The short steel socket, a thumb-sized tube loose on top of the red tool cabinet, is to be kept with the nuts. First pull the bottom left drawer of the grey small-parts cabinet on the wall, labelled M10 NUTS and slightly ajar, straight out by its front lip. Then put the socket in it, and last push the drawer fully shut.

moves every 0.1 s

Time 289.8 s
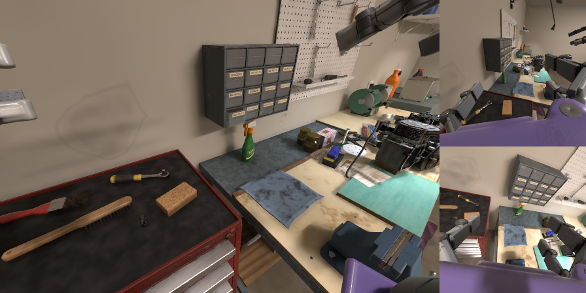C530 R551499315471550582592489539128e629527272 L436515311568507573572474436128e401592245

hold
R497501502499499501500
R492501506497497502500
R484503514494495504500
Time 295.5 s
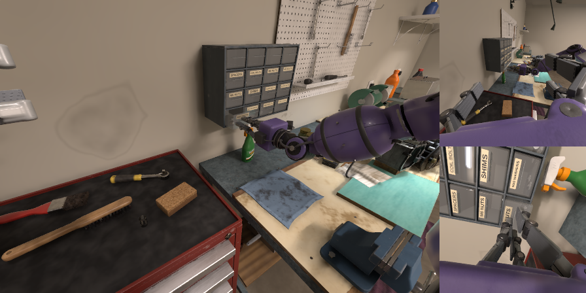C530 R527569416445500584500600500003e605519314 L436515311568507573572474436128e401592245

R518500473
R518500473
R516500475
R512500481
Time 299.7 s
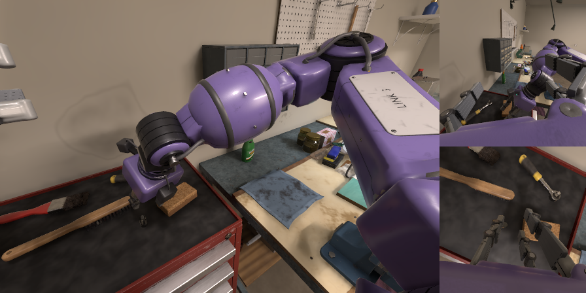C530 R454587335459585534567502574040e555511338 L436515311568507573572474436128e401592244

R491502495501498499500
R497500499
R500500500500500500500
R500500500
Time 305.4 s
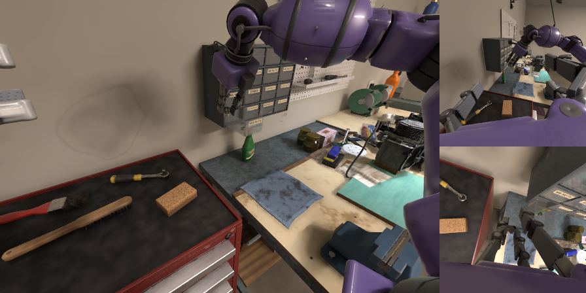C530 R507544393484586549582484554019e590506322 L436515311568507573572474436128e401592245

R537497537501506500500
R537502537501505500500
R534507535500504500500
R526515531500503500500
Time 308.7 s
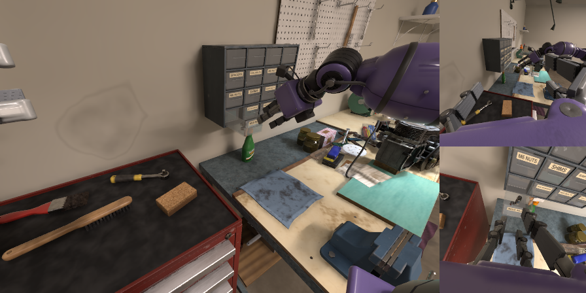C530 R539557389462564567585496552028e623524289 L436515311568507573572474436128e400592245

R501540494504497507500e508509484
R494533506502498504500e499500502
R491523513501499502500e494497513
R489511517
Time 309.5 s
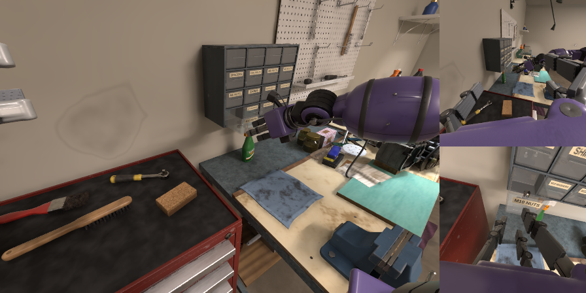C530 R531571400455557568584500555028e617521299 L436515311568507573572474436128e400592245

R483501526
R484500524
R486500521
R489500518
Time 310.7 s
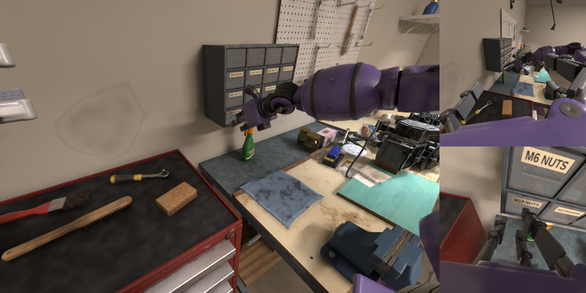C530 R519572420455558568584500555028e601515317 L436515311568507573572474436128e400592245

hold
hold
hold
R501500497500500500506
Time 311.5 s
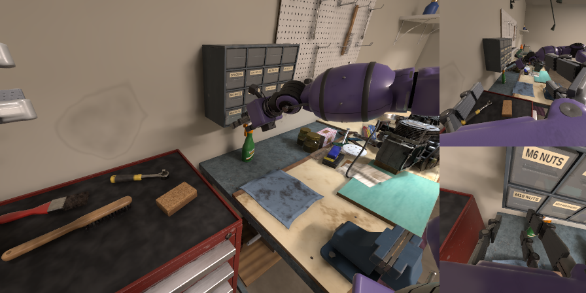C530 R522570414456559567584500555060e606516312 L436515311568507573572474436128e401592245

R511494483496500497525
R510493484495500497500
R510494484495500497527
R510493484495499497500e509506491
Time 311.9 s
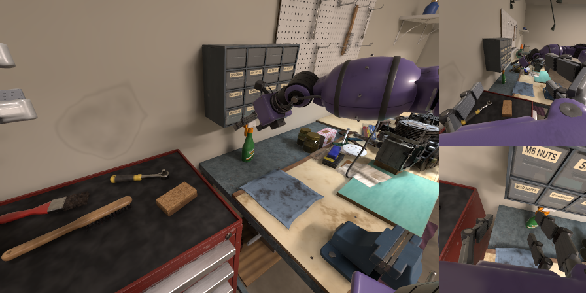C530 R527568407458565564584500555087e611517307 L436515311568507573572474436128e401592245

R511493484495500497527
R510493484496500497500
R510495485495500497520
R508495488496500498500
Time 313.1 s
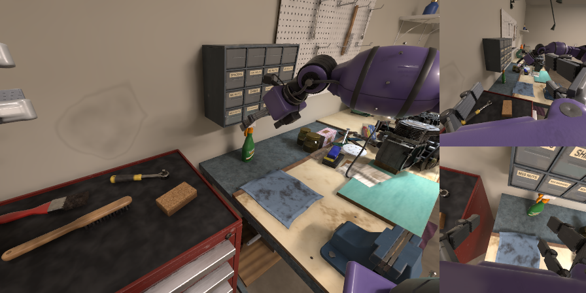C530 R534563397463574557584500555128e615520302 L436515311568507573572474436128e400592245

hold
hold
hold
hold
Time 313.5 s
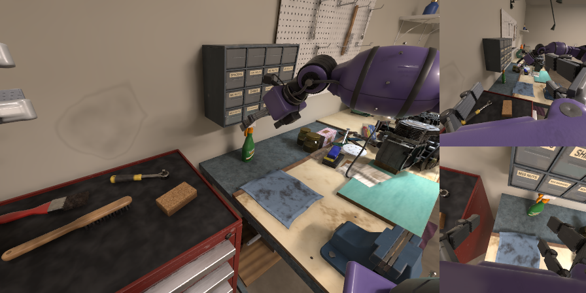C530 R534563397463574557584500555128e615520302 L436515311568507573572474436128e401592245

done
